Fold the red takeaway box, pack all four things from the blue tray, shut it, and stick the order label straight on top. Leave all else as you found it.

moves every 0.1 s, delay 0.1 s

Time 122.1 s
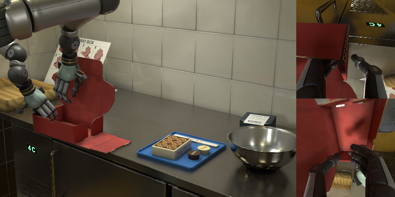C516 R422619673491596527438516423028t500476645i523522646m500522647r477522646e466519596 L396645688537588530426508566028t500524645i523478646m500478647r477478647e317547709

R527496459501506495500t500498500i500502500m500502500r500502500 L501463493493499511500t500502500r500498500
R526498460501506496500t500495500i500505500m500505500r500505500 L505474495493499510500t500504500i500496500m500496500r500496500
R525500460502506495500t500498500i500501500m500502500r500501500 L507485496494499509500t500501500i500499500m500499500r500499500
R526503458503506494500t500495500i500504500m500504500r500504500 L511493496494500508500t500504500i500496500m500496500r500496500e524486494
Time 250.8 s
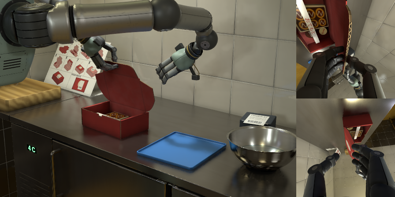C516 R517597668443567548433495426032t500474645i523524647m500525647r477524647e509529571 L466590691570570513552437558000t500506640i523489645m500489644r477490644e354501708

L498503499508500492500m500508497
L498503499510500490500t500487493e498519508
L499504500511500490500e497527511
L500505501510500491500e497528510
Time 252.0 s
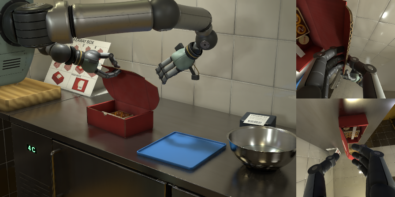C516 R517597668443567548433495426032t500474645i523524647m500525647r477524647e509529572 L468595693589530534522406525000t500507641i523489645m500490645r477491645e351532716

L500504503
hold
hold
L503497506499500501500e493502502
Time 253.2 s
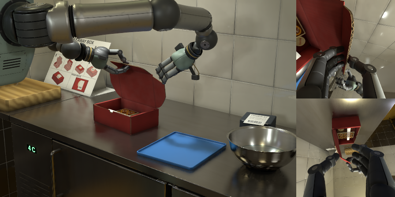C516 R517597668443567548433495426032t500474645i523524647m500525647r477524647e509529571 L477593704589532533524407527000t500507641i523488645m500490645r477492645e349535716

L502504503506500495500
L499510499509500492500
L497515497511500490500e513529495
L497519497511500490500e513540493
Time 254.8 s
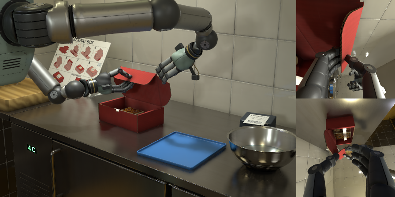C516 R517597668443567548433495426032t500474645i523524647m500525647r477524647e509529572 L480608707592487536490401490000t500506641i523494644m500491646r477487648e360572705

L495488496489500509500t500494498m500503499r500507497
L494484495487500511500t500498499i500501500m500501499r500503499
L495484496488501512500t500501500m500500499r500499501
L496484498489501511500i500501500m500499500
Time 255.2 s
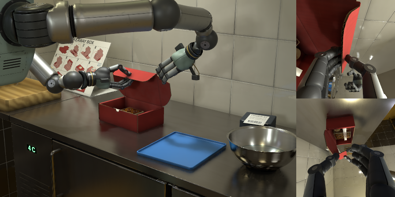C516 R517597668443567548433495426032t500474645i523524647m500525647r477524647e509529572 L479604706593502538501400502000t500506641i523492645m500490646r477487647e355563710

R499500501500500499500 L498484500489500510500t500499499i500501499m500501500
R502503508503503495500 L499485502489500510500t500499499i500501499m500501500r500499500
R505505515506506490500 L499486503489500510500t500500499i500500499m500499500r500499499e490472507
R507506517507508487500 L499486503490500510500t500504499i500497499m500495500r500495499
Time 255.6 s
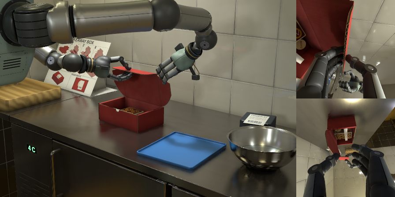C516 R517598670446568550431498427033t500474645i523524647m500525647r477524647e510529571 L478598706591522535516403519001t500508642i523491645m500489646r477486648e348552715

R507505518507508486500 L498485502490500510500t500503500m500497500r500498499
R507505519507508487500 L491483505490500510500t500507501i500495500m500495500r500495500
R506506518507508488500e502506495 L482482507491500509500t500507503r500499500
R503504511505505492500 L473482512491500509500t500510503i500492502m500494501r500496500
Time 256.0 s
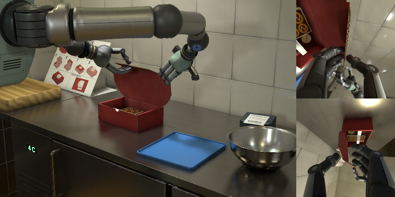C516 R521601678465570562425519436033t500474645i523524647m500525647r477524647e511534565 L477592707587539530529410533007t500511641i523488644m500486646r477483647e344542716

R500500503502502497500 L468486515490500509500t500512503i500490502m500491501r500494500
L471493515488500508500r500494499
L476497515486501506500t500507501
L481501517485501506500i500497500
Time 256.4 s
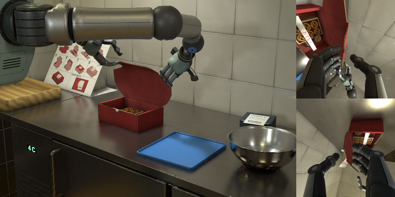C516 R523602681473570566424527441033t500474645i523524647m500525647r477524647e511534563 L465587713581553523539420546026t500522644i523479646m500478647r477478647e334534717

L484502519484500506500r500499500
L487502520484500505500
L488503522484500505500t500501500
L490504522484500506500
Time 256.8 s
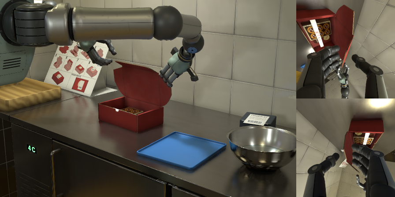C516 R523602681473570566424527441033t500474645i523524647m500525647r477524647e511534563 L458588721577564509545437563032t500525645i523476646m500476647r477476646e327532717

L492504523485500505500
L494509526485501504500
L497515530485502504500
L501523536486502504500
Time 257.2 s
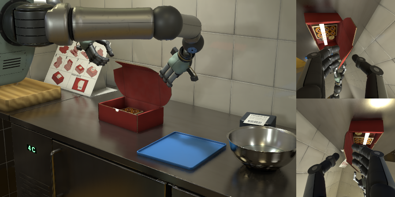C516 R523602681473570566424527441033t500474645i523524647m500525647r477524647e511534563 L455591731572569493550457575032t500526645i523476646m500476647r477476646e329532717

L505529537487502503500e545505499
L504519524492501501500
hold
L497498499500500500500
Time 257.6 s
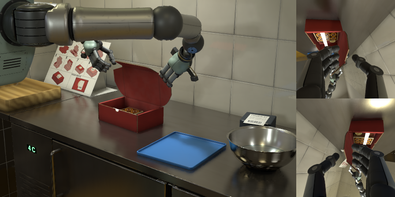C516 R523602682473570566424526441033t500474645i523524647m500525647r477524647e511534563 L456601745568569477554473580032t500526645i523476646m500476647r477476646e343534717

R497497498
hold
hold
hold
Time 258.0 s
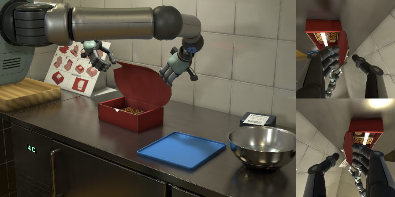C516 R522601681473570566424527441033t500474645i523524647m500525647r477524647e511534563 L455600745568569477554473580032t500526645i523476646m500476647r477476646e343534717

R500500500 L501500499
R500500499 L501499498
hold
L499499499
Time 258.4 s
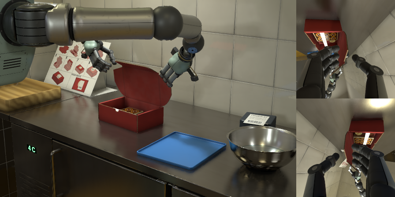C516 R523602682473570566424527441033t500474645i523524647m500525647r477524647e511534564 L456601745568569477554473580032t500526645i523476646m500476647r477476646e344534717

hold
hold
R496506506501500501500m500499500 L503508499498500498500
R493512512503499502500m500500501 L508516498497500496500t500498500i500501500m500502499r500501500
R492513514504499503500m500499500 L510517498497500496500
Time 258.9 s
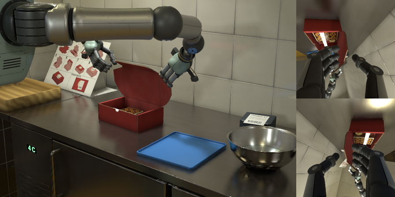C516 R522603682472569567424526441033t500474645i523524647m500525647r477524647e511535564 L457602745569568476554473580032t500526645i523476646m500476647r477476646e345536717

R493511513503499503500t500501500i500498500m500498500r500498500 L510513498499500497500t500493498i500503499m500504499r500503499
R493510511502500501500i500499500r500499500 L509510495t500498500i500503500m500503500r500502500
R493508510t500506499i500496499m500496499r500496499 L508507494500500499500t500496500i500504500m500504500r500504500
R494507508501500500500t500502500i500497500m500497500r500497500 L505504496t500497501i500504501m500504501r500504501
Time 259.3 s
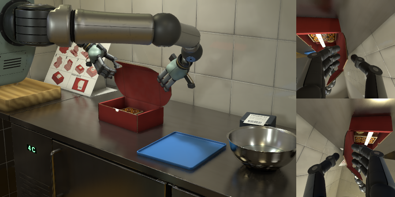C516 R520609689469565569424526441031t500475645i523523647m500523647r477523647e510540569 L462609744572565474553473581025t500522644i523478646m500479646r477478646e349541716

R495507507t500504500i500495500m500495500r500495500 L503502497i500504500m500504500r500504500
R497504505t500503500i500496500m500496500r500496500 Lt500496500i500505500m500504500r500505500
R499501502t500504501i500496500m500496500r500496500 Lt500495500i500505500m500505500r500505500
Rt500504501i500497500m500497500 Lt500499500i500501500m500501500r500501500
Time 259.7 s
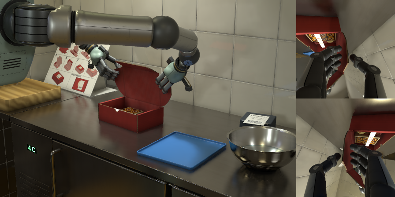C516 R518612692469565570424526441023t500478644i523519647m500519647r477519647e509542572 L464610743572564474553473581019t500519645i523482647m500483647r477482647e350542715

Rt500503500 Lt500493498i500503499m500504499r500503499
Rt500508497i500495499m500495499r500495499 Lt500499500i500501500m500501500r500501500
Rt500503500i500498500m500497500r500497500 Lt500496500i500505500m500504500r500505500
Rt500504499r500499500
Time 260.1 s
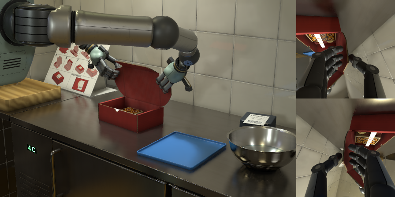C516 R518612692469565570424527441015t500483645i523516646m500516646r477516646e509542573 L464610743572564474553473581010t500515644i523485646m500486646r477485646e350542715

Rt500509498i500496499m500496499r500496499 Lt500497500i500501500m500501500r500501500
Rt500500501i500499500m500499500r500499500 Lt500490496i500505498m500505498r500505498
Rt500503499i500498499m500497499r500497499 Lt500501500i500501500m500501500r500501500
Rt500498502i500500501m500500501r500500501 Lt500496498i500503499m500503499r500503499
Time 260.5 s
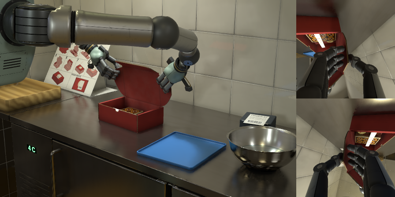C516 R518612692469565570424527441005t500489643i523512646m500512646r477512646e509542573 L464610743572564474553473581005t500512644i523489646m500489646r477488646e350542715

Rt500498501i500501501m500501501r500501501 Lt500491496i500505498m500505498r500506498
Rt500502500i500499500m500499500r500499500 Lt500483491i500510496m500510496r500510496
Rt500500501i500499500m500499500r500499500 Lt500482491m500510496r500510496
Rt500501500 Li500510496m500510496r500510496
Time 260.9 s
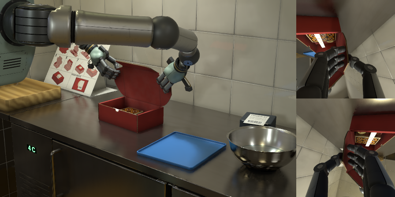C516 R518612692469565570424527441006t500488644i523513646m500512647r477512646e509542573 L464610743572564474553473581000t500508642i523491645m500491645r477491645e350542715

Rt500508497i500495499m500495499r500496499
Rt500502500i500498500m500497500r500498500 Lm500510496
Ri500496500m500496500r500496500
Rt500497501i500501500m500501500
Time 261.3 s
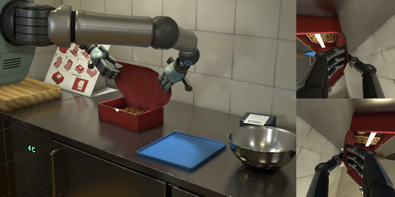C516 R518612692469565570424527441002t500490644i523510646m500510647r477510646e509542573 L464610743572565474553473581000t500508643i523492645m500491645r477491645e351542715

Ri500501500r500496500
Rt500502500i500499500m500498500r500499500
Rt500511495i500494498m500493498r500495498
Rt500519491i500490496m500489496r500491496
Rt500522488i500489495m500488494r500489494
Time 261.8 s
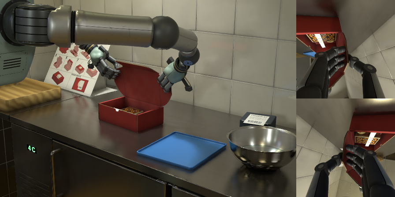C516 R518612692469565570424527441001t500490645i523509646m500508647r477508647e509542573 L464610743572565474553473581000t500508643i523491645m500492645r477492645e351542715

Rt500520489
R499499499m500488495r500489495
Ri500490496
hold
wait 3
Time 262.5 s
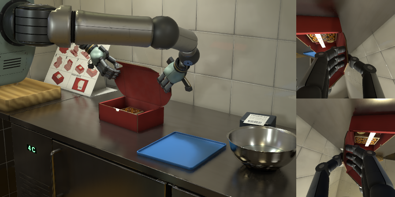C516 R518612692469565569424526441000t500491644i523508646m500507646r477507646e509542573 L464610743572564474553473581000t500508643i523492645m500492645r477492645e351542715

hold
R498498498 L497497499
hold
R499498498 L498497499
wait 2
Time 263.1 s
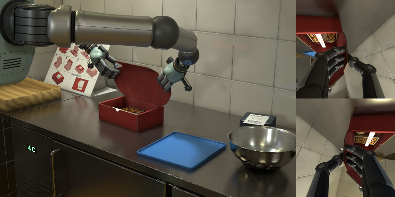C516 R517612692469565569424526441000t500492644i523508646m500507646r477507646e509542572 L464610743572564474553473581000t500508643i523492645m500492645r477491645e350542716

R498499497499506502500 L498499497498494501500
R496499496498512504500 L497499495496488502500
R494498495498514504500 L496499493496485502500
R494498496498514504500 L496498493496485501500
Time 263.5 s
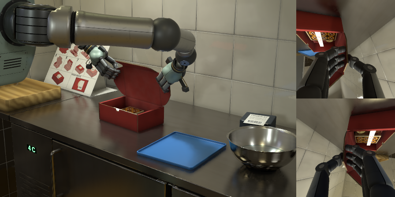C516 R517612691474565571416522450000t500491644i523507646m500507646r477507646e510543569 L463610742573565480544478587000t500508643i523492645m500492645r477491645e347543716

R494499497498514504500 L496498494496486501500
R494500498498514504500 L497499494495486501500
R494499498499515505500 L498499494495486501500
R493499498499515505500 L498499493495486501500
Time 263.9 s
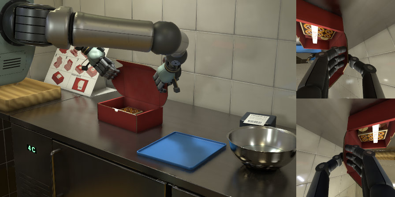C516 R515612690485566574407515468000t500491644i523507645m500507646r477507646e510545564 L462610740575566492524485596000t500508643i523493645m500492645r477491646e339546716

R492499498499514505500 L499499492495486500500
R492498499500514505500 L500498492495486500500
R491498500500514505500 L500499491495486500500r500511495
R491499500499514505500 L501498491495486500500e501501500
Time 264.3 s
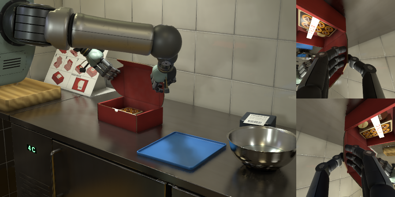C516 R513612690497566575401507489000t500491644i523506645m500507646r477507646e510547561 L462610738575566502504492600000t500508643i523493645m500492645r477491646e336548716

R491499501499514505500 L501499491495486500500
R491499502500513504500e499501508 L502498491495486500500
R491499502501514504500 L502498491495486500500
R491498503501514505500 L502498491496486499500
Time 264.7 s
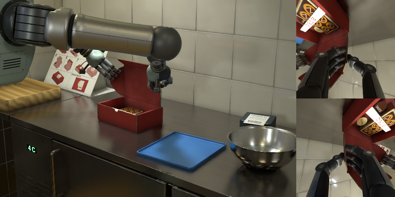C516 R510612690508567574400500510000t500492644i523506645m500507646r477507646e510548562 L462610736573567513482500598000t500508642i523493645m500492645r477491646e335549716

R490499503502513505500 L503499490496486498500
R490499503502513504500 L504499490496487497500
R491499503502514504500 L504499491496487497500
R491498504502514504500 L504499491496486497500
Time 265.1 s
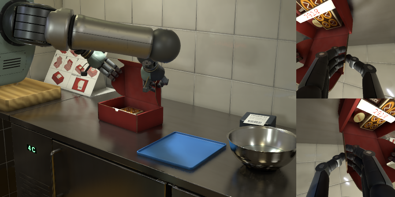C516 R507612691518566572405493530000t500492644i523507646m500507646r477507646e509550564 L463610733571566524462507592000t500507642i523493645m500492645r477491645e336551716

R490499504503514504500 L504498491496486497500
R491499504503514504500 L505498491497486497500
R490499504503514503500t500518491m500488494 L505499491497486497500
R491499504504513503500 L506499491497487496500
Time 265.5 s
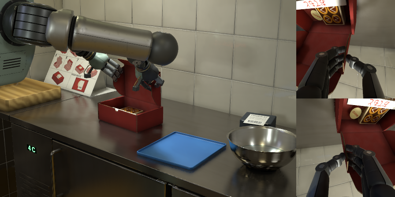C516 R505612692530565570415486550000t500492643i523507646m500507646r477507646e508553568 L465610730567565535444514581000t500507642i523493645m500492645r477492645e339554715

R491500505504513503500e495507517 L506499492498486495500
R492500506504514502500e494507520 L506499492498486495500
R492499507504514502500e493509521 L506499493498487496500
R492499506504513502500e493511519 L506499493498488496500
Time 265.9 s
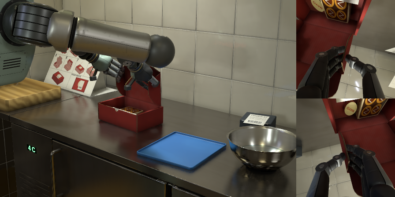C516 R502612694542563566427479566000t500492643i523507646m500507646r477507646e506556574 L467610728563562547429521567000t500507642i523492645m500492646r477492645e345558714

R494500504503507501500i500489495m500487494e495507512 L504499494499492497500
Re498501506 L502499496t500486493i500510495m500510495
hold
R497498500
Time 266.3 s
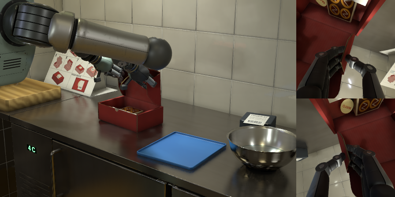C516 R501612696547561564435476572000t500492643i523507646m500507646r477507646e504559579 L468610727560561552423525559000t500507642i523492646m500492646r477492645e349560712

R497499500 L500499497501501500500
R494502498504499497500 L497502494504501497500
R490505495508499493500 L494504491507501493500e488498502
R488506493509499492500 L492506489509501492500e488495503
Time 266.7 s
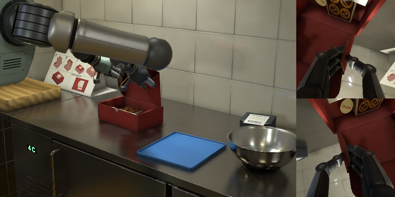C516 R500613695549557566434475571000t500492643i523507646m500507646r477507646e505559578 L467611726561557554424525560000t500507642i523492646m500492646r477492645e348561712

R487506492509499492500 L492506488509501491500
R487509493509499492500 L492508489509502491500
R489510493509498492500 L493509490509502491500
R490510493509497491500 L493509491509502492500
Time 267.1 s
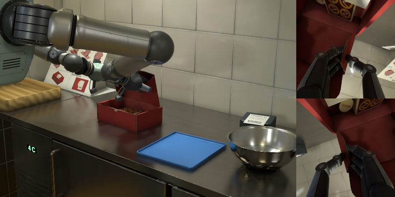C516 R496616691555542572431474568000t500492643i523507646m500507646r477507646e506554577 L464614723568542560427526563000t500507642i523491646m500492646r477493645e344558714

R491511493509498491500t500517492i500488494m500487493 L493509491509502492500e523498497
R493511494508498492500e480487548 L494509492509502492500i500512494m500511495r500508496e522509494
R493510495507497492500e482515531 L495509493509503493500e519517492
R494511495507497492500e485540514 L496509493509503494500e515523490
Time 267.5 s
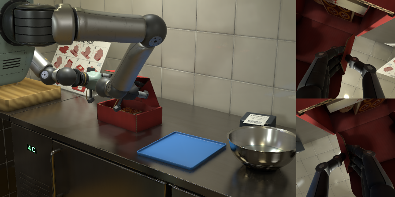C516 R494619688557527578427473563000t500492643i523508646m500507646r477507646e501543594 L461618720573526563431527568000t500507642i523491646m500492646r477493645e351557713

R495513494507497491500e485549506 L496511493509503494500e508528489
R493514495507496491500e487555494 L496512493509504493500e504532487
R493516495507496491500e490563473 L495514493510504493500e500534485
R496513495506497492500e492552470 L496511494509503495500t500487494i500513494e499528487
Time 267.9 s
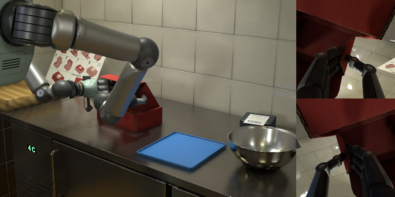C516 R492624686556512582422475557000t500492643i523508647m500507646r477506646e495562596 L458623718577512563437525573000t500507642i523491646m500492646r477493645e354567709

R499507496503498494500e494527484 L499506496505502497500
hold
hold
L501500498
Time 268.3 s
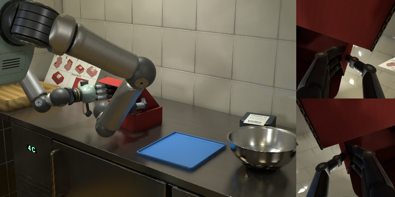C516 R491626684556505583420478555000t500493643i523508646m500507646r477507646e493575588 L457625717578505562439523575000t500507642i523492646m500492646r477493645e354575705

Lt500489495i500510495m500509496r500507497
Rt500515493i500487493m500486493 L501500498501502501500t500496498i500504498m500503498r500503499
L501500498502503502500t500501500i500499500m500499500r500499500e494501501
hold
L500500498501502502500e491502501
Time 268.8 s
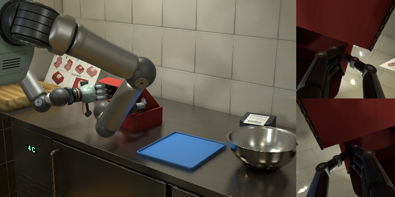C516 R492626684556505583420478555000t500493643i523508646m500507646r477507646e493575588 L457625717579505561440522577000t500508642i523490646m500491646r477492645e353575705

L499500498502503502500e489501502
L498500498502503502500t500500499i500500499m500499500r500499500
L497499499501502501500t500504500i500496500m500495500r500495500e491501501
L495499498500502501500t500502500i500497500m500497500r500497501e487502501
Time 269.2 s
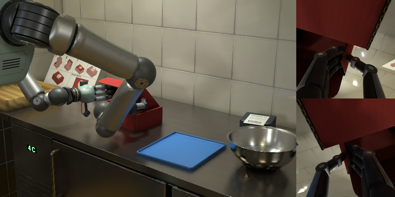C516 R492626684556505583420478555000t500492643i523507646m500507646r477507646e493575588 L457625717581506559441519579002t500510643i523490646m500490646r477491645e349576706

L487498492499502502500t500506501i500494500m500495500r500495501e478502502
L478496486497503503500t500505501i500497500e471501503
L472494482496503503500t500510501i500494500m500494500r500493500e464500502
L470493481496503503500t500508502i500498501m500497501r500496501e464498502
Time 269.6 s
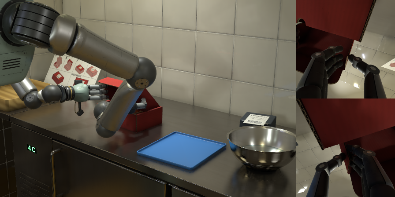C516 R492626684556505583420478555000t500492643i523507646m500507646r477507646e493575588 L450624713582510556443519580013t500517644i523485646m500486646r477486646e340576707

L476491487497504506500t500508502i500495501m500494501r500494501
R498501500 L484490494498505509500t500503501m500496501
L490487498500507513500t500504500i500494500m500494500r500494500
L492485498501508515500t500500499i500498500m500498500r500498500
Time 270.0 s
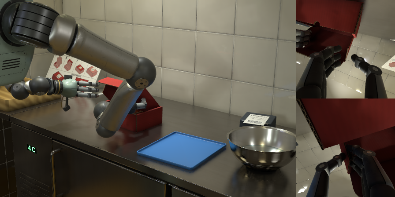C516 R492626684556505583420478555000t500492643i523507646m500507646r477507646e493575588 L441620708584522549447517583026t500524645i523480647m500480647r477480647e327571709

L492482498501508516500t500503500i500496500m500496500r500496500
L493480499500508517500t500501500i500499500m500499500r500498500
L494479499500508517500t500505500i500495500m500495500r500495500
L495480500501508516500t500501500i500499500m500499500r500498500e491456505
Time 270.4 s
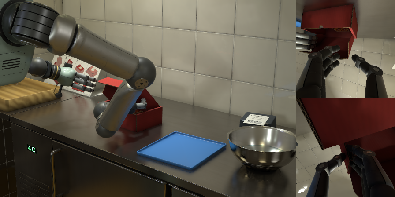C516 R492626684556505583420478555000t500492643i523507646m500507646r477507646e493576588 L438613707582541540455504589031t500525645i523477647m500477647r477477647e316554713

L497482500501509516500t500504500i500496500m500496500r500496500e501460504
L499484501501508517500t500501500i500499500m500499500r500499500
Rt500515493i500486492m500485492 L500486502500510516500t500505500i500496500m500495500r500496500
L502488502499512513500t500501500i500499500m500499500r500499500
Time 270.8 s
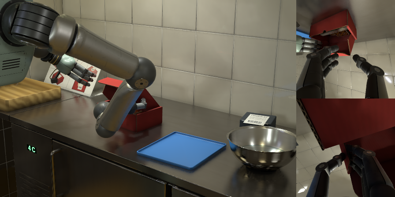C516 R492626684556505583420478555000t500492643i523507646m500507646r477507646e493576588 L437606707575559531468492594037t500528645i523474647m500474647r477474647e315537715

L505489502499514512500t500504500i500496500m500496500r500496500
L509489500499515512500t500501500i500499500m500499500r500499500
L511489500499515512500t500505500i500496500m500496500r500496500
L513490499499514511500t500501500i500499500m500499500r500499500
